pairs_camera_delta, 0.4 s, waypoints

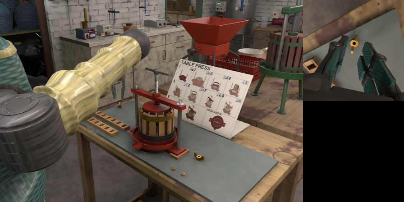R -179 -37 1530, 0 93 38, 100 -1 3, 29. Base. Camera 652, 0 -92 -39

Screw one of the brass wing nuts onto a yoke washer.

position x=+2 y=+53 z=+21 rotation rx=+0.8 ry=-0.2 rz=-0.2 | base forward=+0 left=+0 turn_left=+0.0
